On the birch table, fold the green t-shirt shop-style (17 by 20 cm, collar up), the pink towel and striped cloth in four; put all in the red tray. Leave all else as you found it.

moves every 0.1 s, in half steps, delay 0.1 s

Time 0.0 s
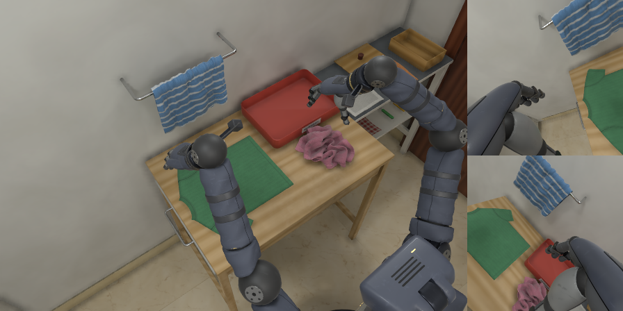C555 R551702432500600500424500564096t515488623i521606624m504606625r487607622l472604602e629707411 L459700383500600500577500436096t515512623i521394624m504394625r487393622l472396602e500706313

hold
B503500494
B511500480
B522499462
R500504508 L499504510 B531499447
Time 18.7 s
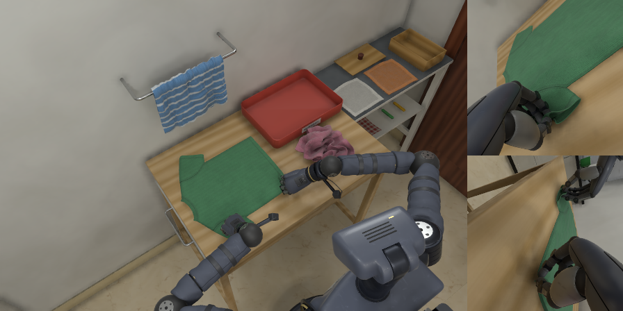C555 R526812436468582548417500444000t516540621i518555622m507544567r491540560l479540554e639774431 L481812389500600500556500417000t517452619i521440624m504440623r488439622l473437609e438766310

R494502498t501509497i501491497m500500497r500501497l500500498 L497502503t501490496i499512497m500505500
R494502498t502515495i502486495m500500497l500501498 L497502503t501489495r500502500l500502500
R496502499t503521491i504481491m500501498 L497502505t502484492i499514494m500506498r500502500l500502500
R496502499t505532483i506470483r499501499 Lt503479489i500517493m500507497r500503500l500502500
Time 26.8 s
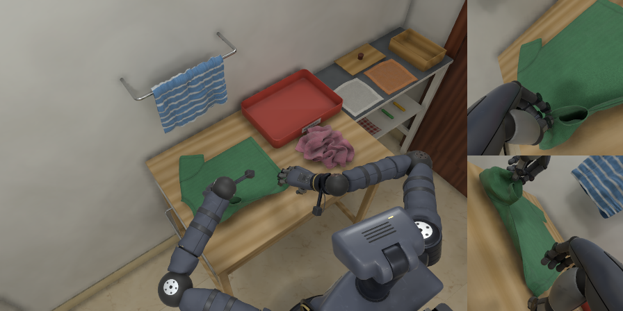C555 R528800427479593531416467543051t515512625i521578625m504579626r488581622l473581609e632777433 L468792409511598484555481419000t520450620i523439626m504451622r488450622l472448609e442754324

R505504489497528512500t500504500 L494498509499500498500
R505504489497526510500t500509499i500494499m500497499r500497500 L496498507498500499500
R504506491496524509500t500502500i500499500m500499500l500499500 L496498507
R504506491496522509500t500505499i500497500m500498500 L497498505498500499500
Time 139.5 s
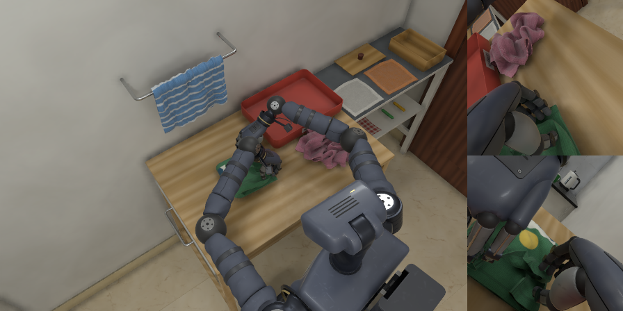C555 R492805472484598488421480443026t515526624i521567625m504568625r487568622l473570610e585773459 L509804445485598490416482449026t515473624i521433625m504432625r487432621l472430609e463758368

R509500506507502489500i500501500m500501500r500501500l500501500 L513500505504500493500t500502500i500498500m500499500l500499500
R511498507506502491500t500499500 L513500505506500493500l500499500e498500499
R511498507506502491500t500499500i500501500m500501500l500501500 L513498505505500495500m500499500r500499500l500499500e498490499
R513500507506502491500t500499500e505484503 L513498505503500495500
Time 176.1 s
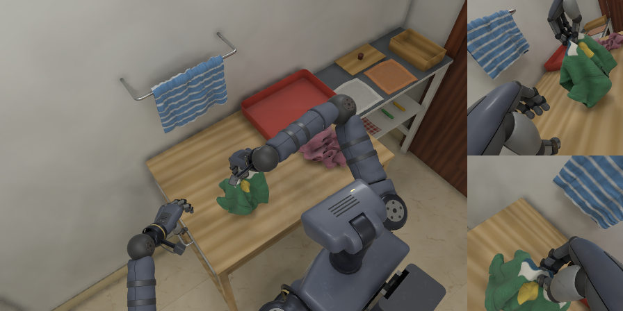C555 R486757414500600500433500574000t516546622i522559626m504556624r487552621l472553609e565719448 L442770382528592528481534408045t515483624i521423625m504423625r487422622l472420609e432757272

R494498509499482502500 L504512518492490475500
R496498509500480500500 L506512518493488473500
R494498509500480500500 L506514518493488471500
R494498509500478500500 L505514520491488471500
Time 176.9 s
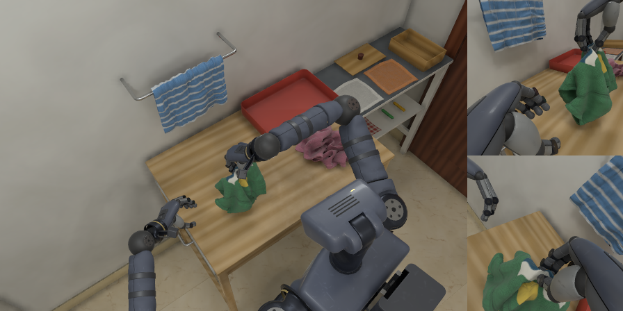C555 R483757419500600500414500551000t517546622i522559626m504556624r487552621l472553609e569725452 L445775390559577525510524403045t515483624i521423625m504423625r487422622l472420609e430760278

R495498511500478500500 L506514518493488471500e497508510
R495498511499480502500 L506516518493488473500
R496498509499482502500e511506505 L506514516493490473500
R494498507500484500500 L505512514494490476500
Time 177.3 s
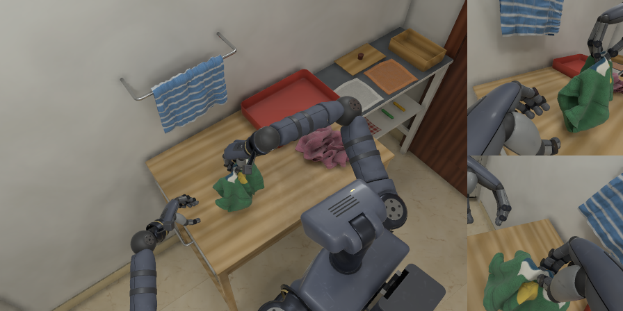C555 R481756421500600500407500536000t517546622i522559626m504556624r487552621l472553609e572727454 L447778395573563527523514404045t515483624i521423625m504423625r487422622l472420609e430762280

R495498505500484500500 L503512513495490480500i500499500
R497498505500486500500 L503512511494492482500
R497500505500488500500 L503508511494494482500
R497500505500490500500 L504506509496494484500
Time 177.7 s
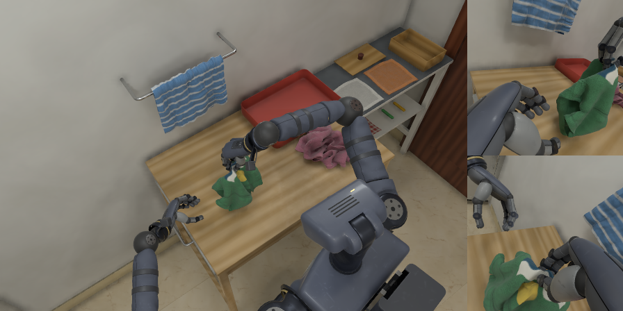C555 R481756422500600500404500527000t517546622i522559626m504556624r487552621l472553609e572729454 L448780397579554529530507405045t515483624i521423625m504423625r487422622l472420609e430763282

R497498503500490500500 L504506509497494487500
R499498504500490500500 L504508507497494489500
R499498504500492500500 L502506507496496491500
R499500502
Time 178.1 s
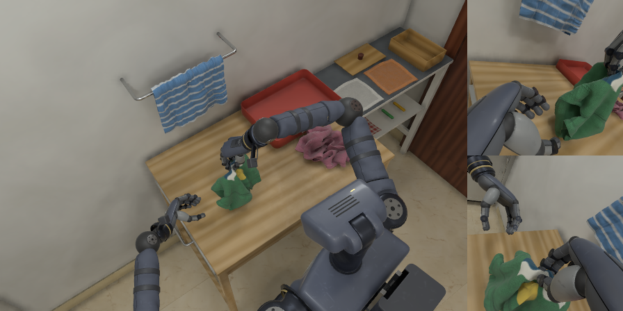C555 R480756423500600500402500520000t517546622i522559626m504556624r487552621l472553609e573730455 L449781399582548531534501406045t515483624i521423625m504423625r487422622l472420609e430765283

L502500501
hold
hold
hold
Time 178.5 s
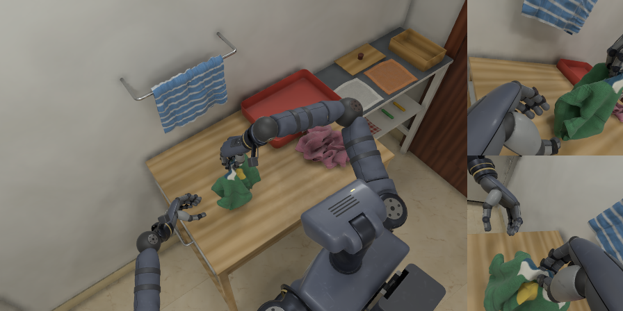C555 R480756423500600500402500519000t517546622i522559626m504556624r487552621l472553609e572730455 L449781399583547530535500406045t515483624i521423625m504423625r487422622l472420609e430765283

L500500500501500498500
hold
hold
hold
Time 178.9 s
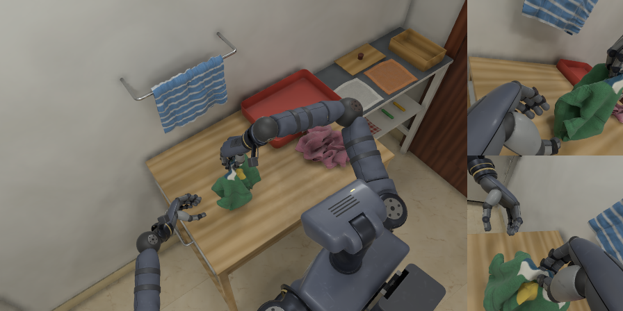C555 R480756423500600500402500519000t517546622i522559626m504556624r487552621l472553609e572730455 L449781399583546531535500406045t515483624i521423625m504423625r487422622l472420609e430765283

hold
hold
Ll500501500
L505502503
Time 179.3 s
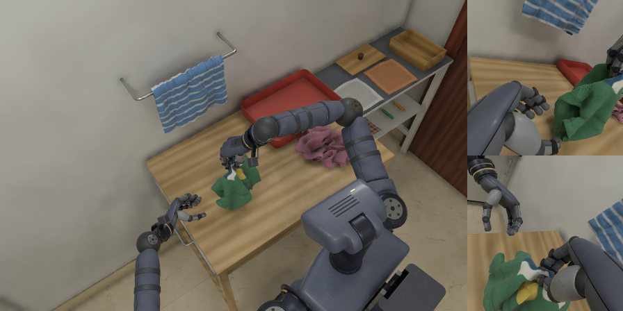C555 R480756423500600500402500519000t517546622i522559626m504556624r487552621l472553609e572730455 L449781399583546531535500406045t515483624i521423625m504423625r487422622l472420609e430765283

L509504506t500499500
L514506508i500501500
L516506508i500499500r500501500l500501500
L520508511t500495500i500502500m500502500
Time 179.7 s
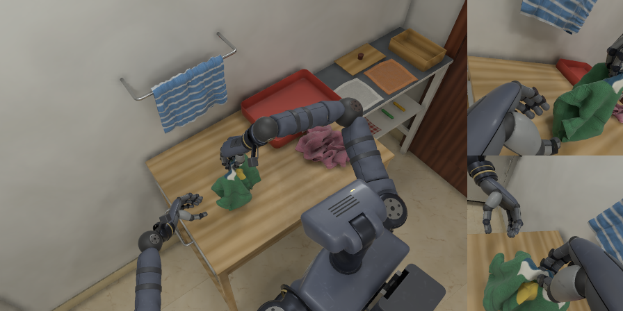C555 R480756423500600500402500519000t517546622i522559626m504556624r487552621l472553609e572730455 L451782400583546531535500406045t515483624i521423625m504423625r487422622l472421609e429765284

L523508514t500499500r500502500
L527508515t500495500i500503500r500501500
L529508516t500501500i500499500r500501500l500501500
L531508516i500501500
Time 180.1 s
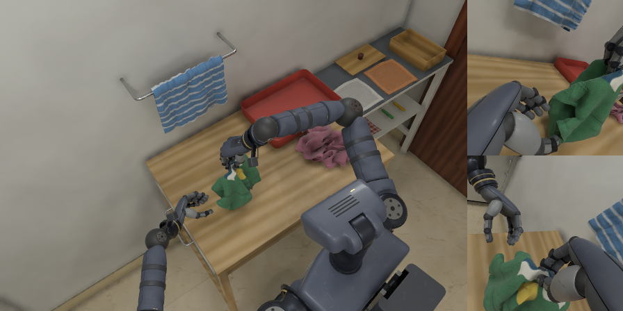C555 R480756423500600500402500519000t517546622i522559626m504556624r487552621l472553609e572730455 L456784403583546530534500406039t515479624i521425625m504425625r487424622l472421609e429766286

L531508514r500501500
L530506512e497490512
L526504511
L524504510
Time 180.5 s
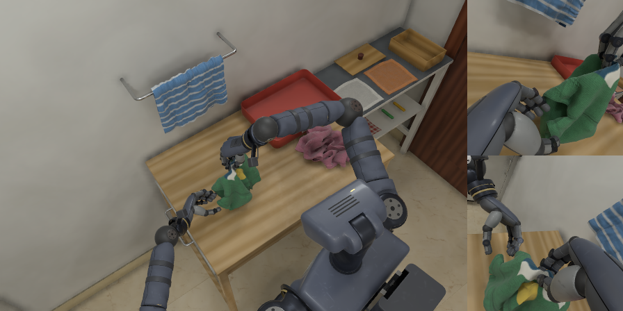C555 R480756423500600500402500519000t517546622i522559626m504556624r487552621l472553609e572730455 L462786406583546531535500406041t515481624i521425625m504425625r487425622l472422609e429765289

L521504508
L517502507
L513502505
L508502502
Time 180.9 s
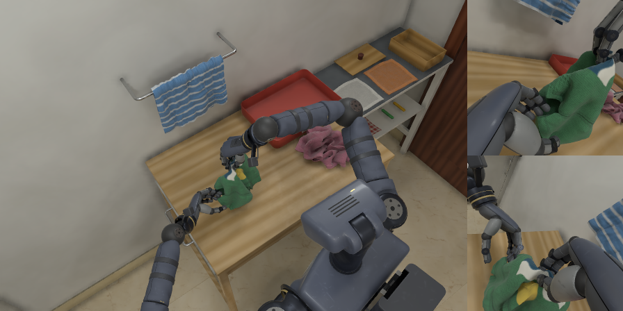C555 R480756423500600500402500519000t517546622i522559626m504556624r487552621l472553609e572730455 L467786408583546531534500406041t515481624i521426625m504425625r487425622l472422609e428765291

hold
hold
hold
hold
hold
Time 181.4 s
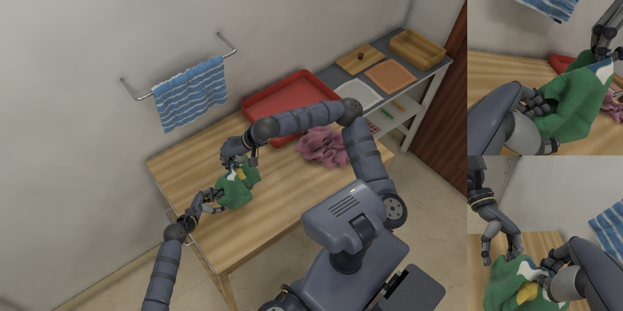C555 R480756423500600500402500519000t517546622i522559626m504556624r487552621l472553609e572730455 L467786408583546531535500406041t515481624i521426625m504425625r487425622l472422609e428765291

L499498502
hold
hold
hold
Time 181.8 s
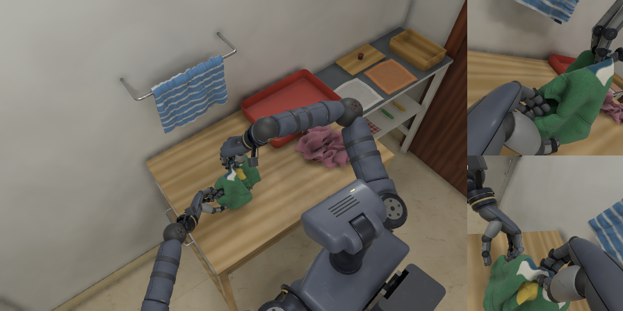C555 R480756423500600500402500519000t517546622i522559626m504556624r487552621l472553609e572730455 L467786408583546531535500406041t515481624i521426625m504425625r487425622l472422609e428764291

hold
hold
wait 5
Lt500498500i500502500m500503500r500502500l501502500
Lt500493499i500503500m500502500r500506500l501506500
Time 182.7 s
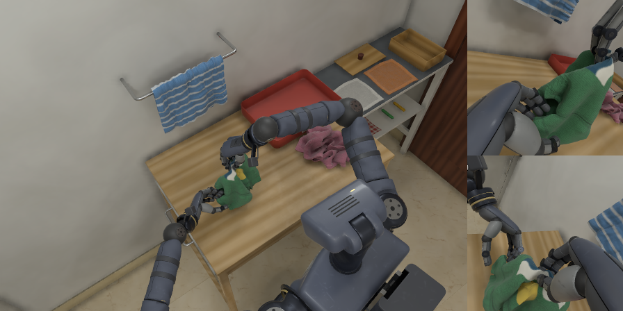C555 R480756423500600500402500519000t517546622i522559626m504556624r487552621l472553609e572730455 L467786408583546531535500406040t515481624i521426625m504426625r487425622l472423609e428764291

Lt500499500i500501500r500502500l500501500
Lt501492498i500504499m500503499r500505500l500506500
Lt500500501i500501500m500502500r500501500l500501500
L501500498t500496500i500502500r500504500l500505500
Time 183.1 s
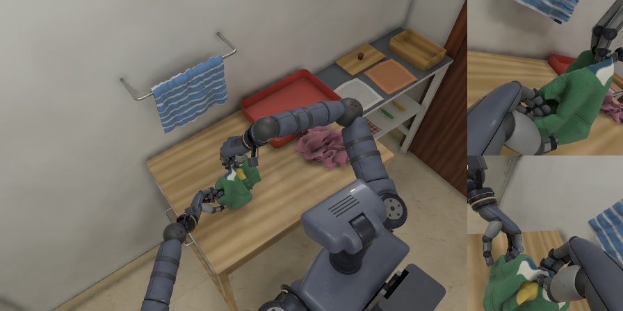C555 R480756423500600500402500519000t517546622i522559626m504556624r487552621l472553609e572730455 L467786408583546531535500406030t515474623i521430625m504429625r487430622l472428609e428764291

Lt501484496i500509499m500504499r500503500
Lt500499500i501500500m500501500r500501500l500501500
Lt501490497i500505499m500504499r500503500l500503500
Lt499508502i500497501m500499501r500501500l500501500
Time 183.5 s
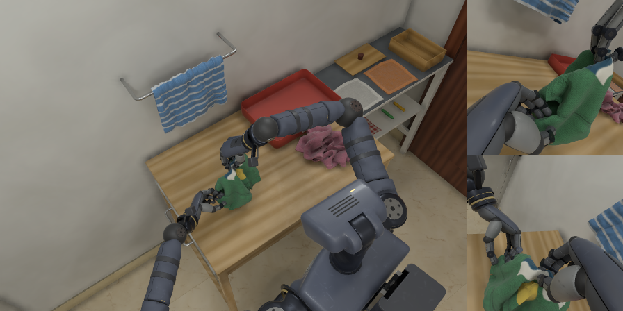C555 R480756423500600500402500519000t517546622i522559626m504556624r487552621l472553609e572730455 L467786408583546531535500406019t516466622i521434624m504432625r487433622l472431609e428764291

Lt500495499i500504500m500501500r500503500l500503500
Lt499507502i500499501m500500501r500499500l500499500
Lt500497500i500502500m500502500r500503500l500503500
Lt500504501m500501500r500501500l500501500
L499500498t500496499i500503499m500502499r500504500l500504500
Lt501485495i500509497m500505498
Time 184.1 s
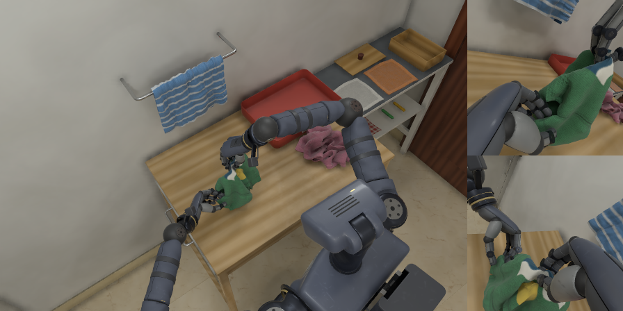C555 R480756423500600500402500519000t517546622i522559626m504556624r487552621l472553609e572730455 L467786408583546531535500406020t515469623i521435625m504433625r487436622l472434609e428765291

Lt500501500i500499500m500500501r500501500l500501500
Lt501494499i500503500m500502500r500501500l500501500
Lt501489496i499506499m500504499r500501500l500502500
Lt503472487i499516494m500509496r500502500
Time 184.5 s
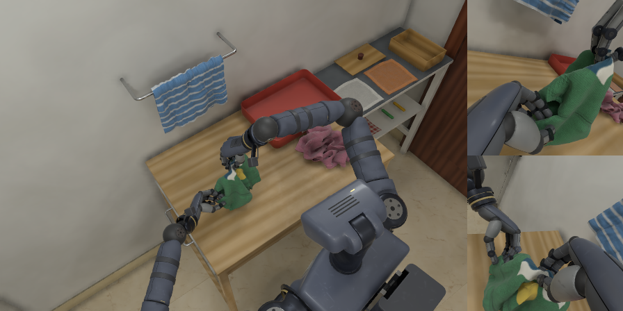C555 R480756423500600500402500519000t517546622i522559626m504556624r487552621l472553609e572730455 L467786408583546531535500406001t516456620i521442624m504438624r487439622l472437609e428765291

Lt504470483i499518492m500510496r500503500l501503500
Li500518493m501508498
Li500519492r500502500l500502500
Lt504476486i499520492m501506498r500502500l500502500
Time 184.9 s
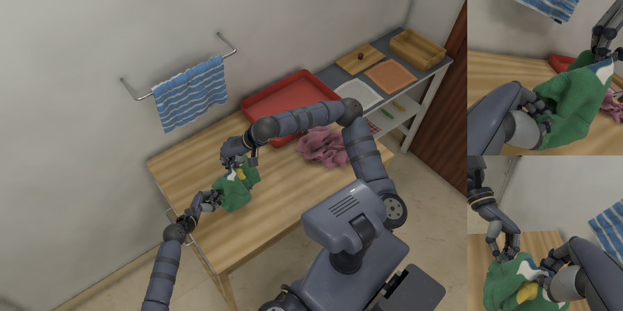C555 R480756423500600500402500519000t517546622i522559626m504556624r487552621l472553609e572730455 L467786408583546531535500406000t517451618i524441624m505443623r487441622l473439609e428765291

L501500498t503476486i496521491m500507497r500503500l500503500
Lt503476486m500508497r500503500l500503500
Lt503476485i495522490r500503500
Lt504475485i496523490m500509497l500502500
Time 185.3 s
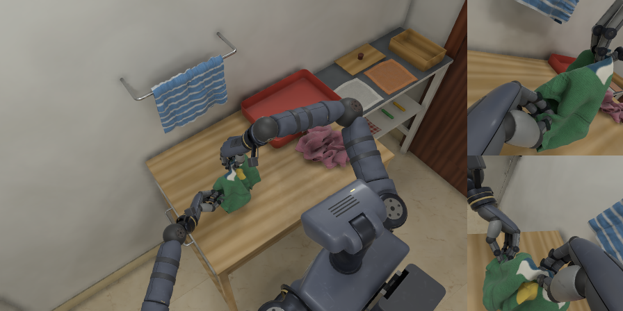C555 R480756423500600500402500519000t517546622i522559626m504556624r487552621l472553609e572730455 L467786408583546531535500406000t517449618i528443624m504443623r487445622l472443609e428765290

Lr500502500l500502500
Li493521491
Lt507477486i499524490m502510496
Li500525489m502511495r500501500l500501500
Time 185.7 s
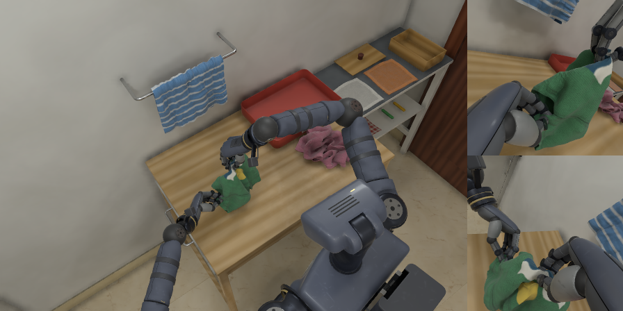C555 R480756423500600500402500519000t517546622i522559626m504556624r487552621l472553609e572730455 L467786408583546531535500406000t513447618i520441625m503442625r487446622l472445609e428765290

Lt507477485i499526488r500501500
Lt506476485m501513494r500502500l500502500
hold
hold
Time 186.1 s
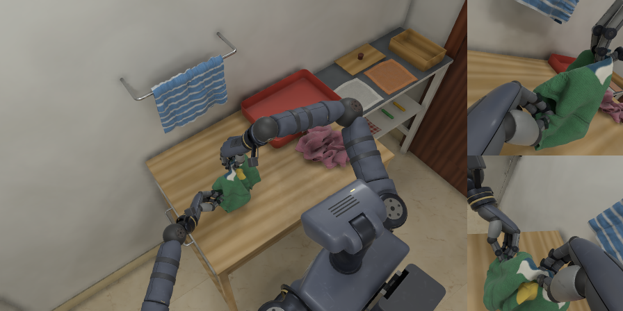C555 R480756423500600500402500519000t517546622i522559626m504556624r487552621l472553609e572730455 L467786408583546531535500406000t514447618i523441626m504441626r487448622l472446609e428765290

Lt506476484
hold
Li496526488
hold
hold
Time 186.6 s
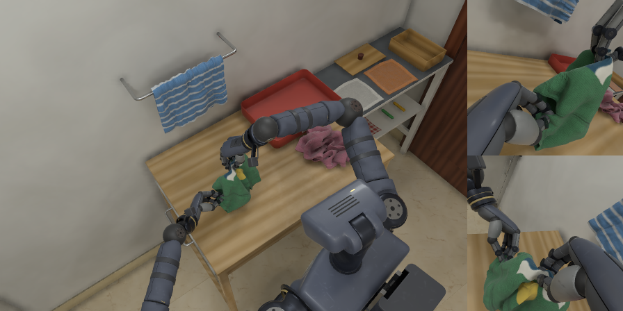C555 R480756423500600500402500519000t517546622i522559626m504556624r487552621l472553609e572730455 L467786408583546531535500406000t514447618i523441626m504441626r487448622l472447609e428765290

hold
hold
hold
hold
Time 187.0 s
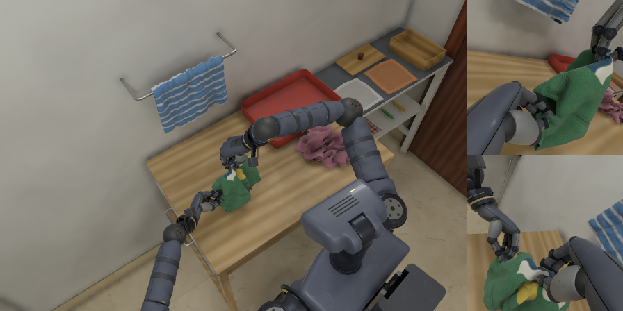C555 R480756423500600500402500519000t517546622i522559626m504556624r487552621l472553609e572730455 L467786408583546531535500406000t514447618i523441626m504442626r487448622l472447609e428765290

hold
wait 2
R502500501500502500500 L496496499
R502500501500504500500 L492494498500498500500
R504500501500508500500 L490492497
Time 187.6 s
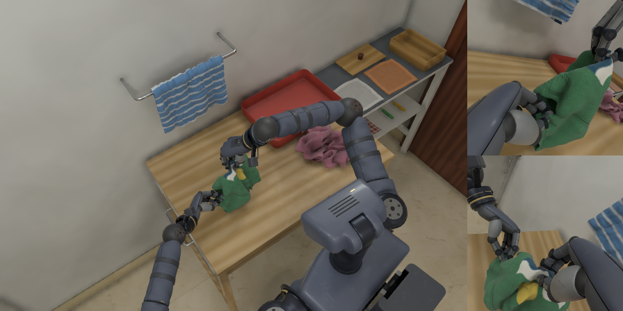C555 R480756423500600500402500521000t517546622i522559626m504556624r487552621l472553609e573730455 L466786408583546531535500406000t514447618i523441626m504442626r487448622l472447609e428764290

R504500499500508500500 L491490496500498500500
R504500499498508501500 L488488497501498498500
R504500499498510501500 L488488497
R506500502498512499500 L488486497501498498500
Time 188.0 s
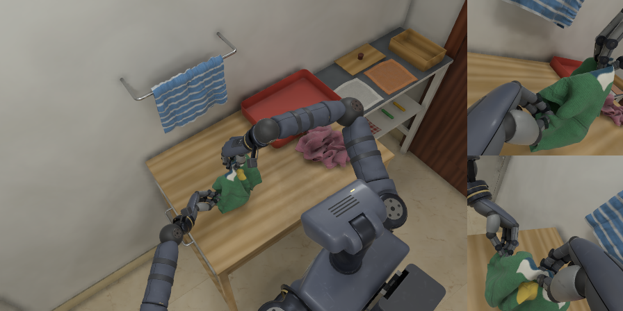C555 R481756423499600499404500527000t517546622i522559626m504556624r487552621l472553609e573730455 L464784407583545532536499407000t514447618i523441626m504442626r487448622l472447609e428764289

R506500500500514500500 L486484496501496498500
R506500500499514502500 L485482494
R506498500499516502500 L485480494501496498500
R508500500498518501500 L485478494502496499500
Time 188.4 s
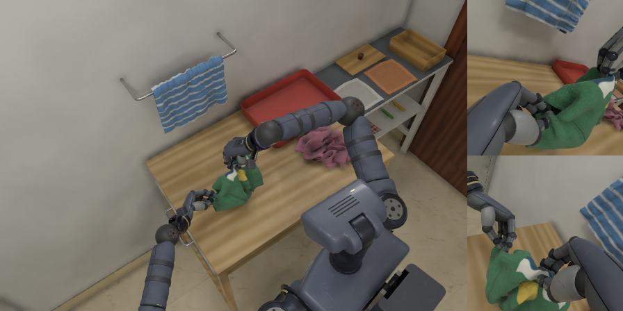C555 R482756423498600498407499538000t517546622i522559626m504556624r487552621l472553609e574729455 L461780406583544534539499408000t514447618i523441626m504442626r487448622l472447609e429763287

R509500498498518501500 L487476493502494499500
R508500500498518499500 L488474491501494498500
R508500500498520499500 L490474489501494498500
R508502500498520501500 L492472490501494498500
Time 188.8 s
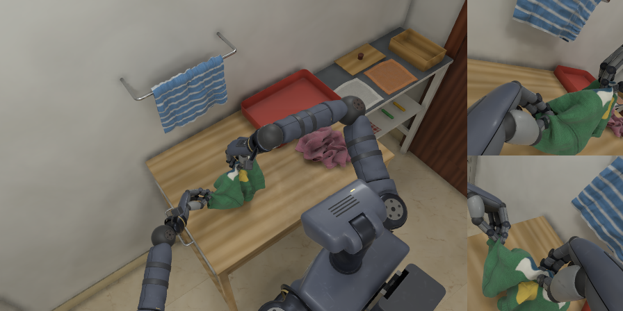C555 R484757423497600497413499550000t516546622i522559626m504556624r487552621l472553609e574727454 L458775404582543538542500409000t514447618i523441626m504442626r487448622l472447609e429761284

R510502501498520501500e505488497 L492472490501492498500
R510500501498520501500e503484495 L492472490501492498500
R509500498498518501500 L494472490501492498500
R507500498498518499500 L496474493501492498500
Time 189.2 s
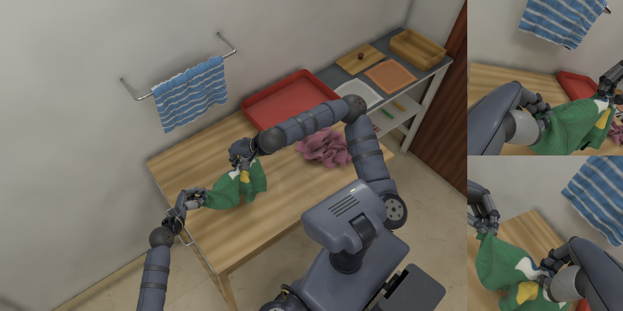C555 R486757423495600495423500563000t516546622i522559626m504556624r487552621l472553609e574725453 L456768402580541544548499412000t514447618i523441626m504442626r487448622l472447609e430758281

R506500500500516500500 L495476495502494501500m501513493
R506500502499514502500 L495478495500494500500
R506502500498514501500 L495478495501494498500
R506500500498512499500t505533479 L497480495501494498500
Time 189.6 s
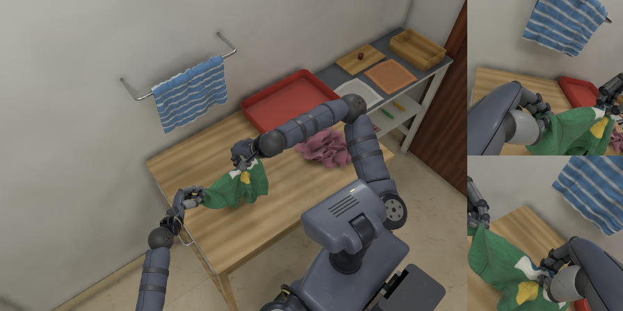C555 R487757423494600495429500571000t516546622i522559626m504556624r487552621l472553609e574724453 L455764402578541547552499414000t514447618i523441626m504442626r487448622l472447609e430755278

R506500500500510500500 L497482495500494500500e503484488
R504500499500510500500e501494498 L499484496500494500500e502482492
R504500499498510499500 L499484496e503488490
R504500501498508499500 L499488498500496500500
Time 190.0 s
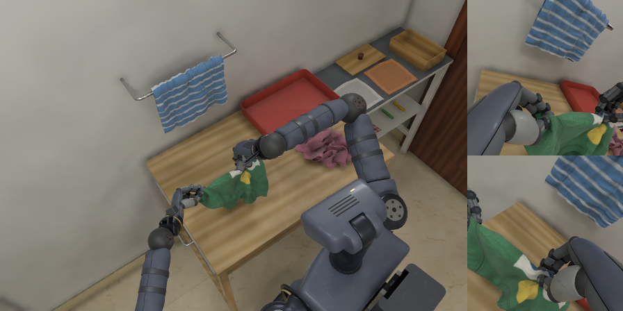C555 R488757423494600494435500576000t516546622i522559626m504556624r487552621l472553609e573723452 L455760401576540550555500417000t514447618i523441626m504442626r487448622l472447609e431752277

R504498501499506502500 L498488499500496500500
R502500501500504500500
R502500501500502500500
hold
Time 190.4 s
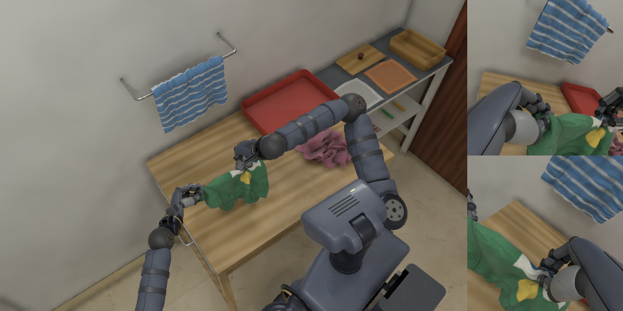C555 R488757423493600494437500578000t516546622i522559626m504556624r487552621l472553609e573722452 L454759401576540551556500417000t514447618i523441626m504442626r487448622l472447609e431751276

hold
hold
hold
hold
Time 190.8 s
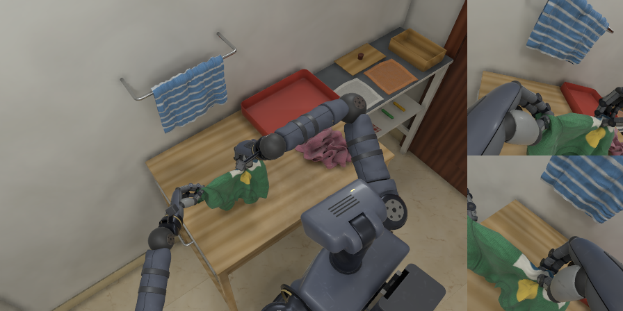C555 R488757423493600494437500578000t516546622i522559626m504556624r487552621l472553609e573722452 L454759401576540551556500417000t514447618i523441626m504442626r487448622l472447609e431751276

hold
hold
hold
hold
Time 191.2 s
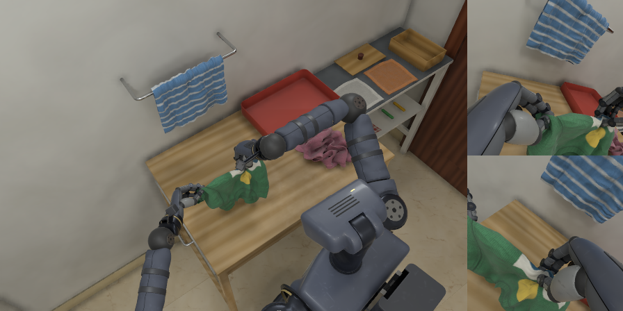C555 R488757423493600494437500578000t516546622i522559626m504556624r487552621l472553609e573722452 L454759401576540551556499417000t514447618i523441626m504442626r487448622l472447609e431751276

hold
hold
hold
B499500498
B494500486
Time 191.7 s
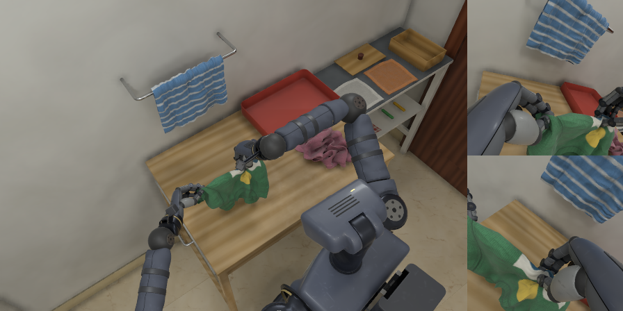C555 R489757423493600494437500578000t516546622i522559626m504556624r487552621l472553609e573722452 L455759401576540551556499417000t514447618i523441626m504442626r487448622l472447609e431751276

L501498498 B486500468
L504498499 B479501451
R510496501 L508496500 B477501446
B479501452
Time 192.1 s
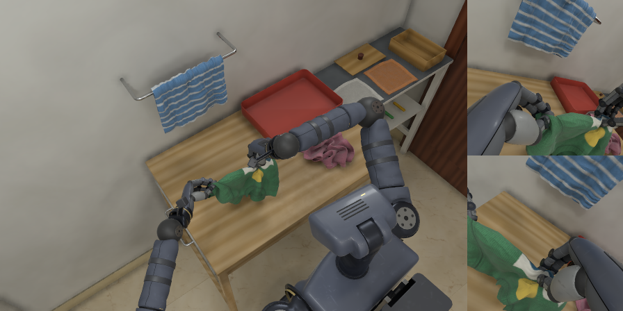C555 R506757426493600495447500585000t516546622i522559626m504556624r487552621l472553609e594722444 L470759408581540542546500411000t514447618i523441626m504442626r487448622l472447609e431752287

R498500499 B486500469
hold
R492502500 L490502497
hold
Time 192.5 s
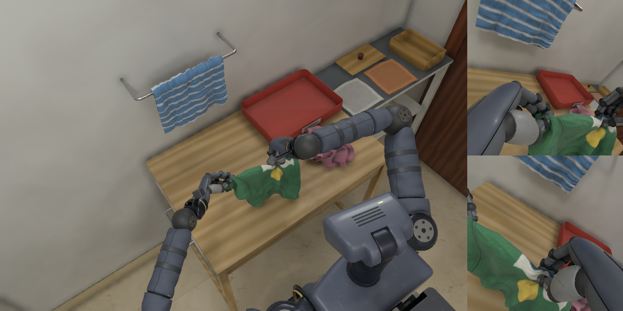C555 R513757426492600496452500588000t516546622i522559626m504556624r487552621l472553609e603722440 L476759410584540537541499409000t514447618i523441626m504442626r487448622l472447609e431751292

R500500500 L500500500
hold
hold
hold
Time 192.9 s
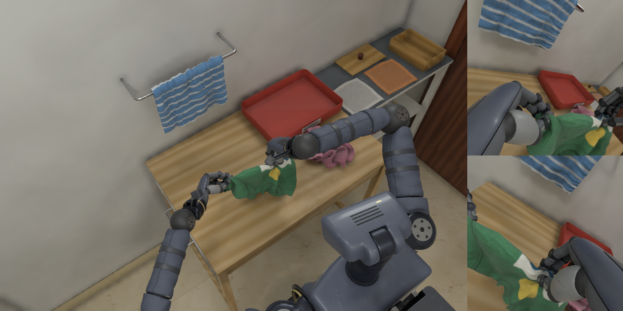C555 R514757426492600496452500588000t516546622i522559626m504556624r487552621l472553609e602722440 L476759410584540537541500409000t514447618i523441626m504442626r487448622l472447609e431752292

hold
hold
hold
hold
